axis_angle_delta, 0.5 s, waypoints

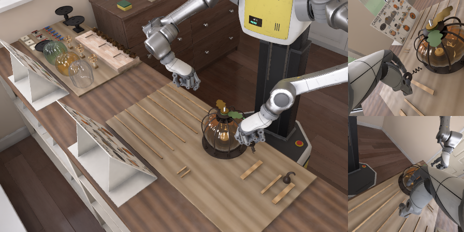R 523 -141 976, -3 -1 -100, -21 98 0, 39, tips 13 13 129, 16 89 130, 7 47 80, -11 44 71. L 620 229 940, 0 11 -99, -68 73 8, 12, tips 16 -31 123, 18 -71 124, 7 -48 69, -11 -47 61. Base. Camera 1386 620 1903, -51 -51 -69, -63 77 -10

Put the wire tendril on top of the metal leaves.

right position: 0.0 0.0 0.0; rotation: 0.89 -0.46 -0.02 0.1; gripper: 3.9; thumb: 0.0 0.0 0.0; index: 0.0 0.0 0.0; middle: 0.0 0.0 0.0; ring: 0.0 0.0 0.0
left position: 0.0 -5.3 6.8; rotation: 0.03 -0.02 -1.00 35.2; gripper: 0.0; thumb: 0.0 -1.2 -0.4; index: 0.2 1.2 -0.5; middle: 0.0 0.0 0.0; ring: 0.0 0.0 0.0
base: 0.0 0.0 0.0
